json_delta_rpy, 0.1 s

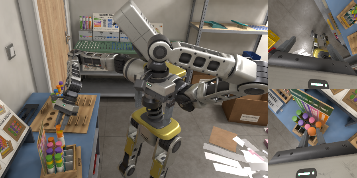R 453 -200 208, 55 18 -82, 30 -95 0, 27. L 321 246 493, 0 0 -100, 0 -100 0, 110. Base. Camera 719 570 865, -60 -62 -50, -74 67 6

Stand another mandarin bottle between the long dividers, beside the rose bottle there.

{"right": {"grip": 0.21}}
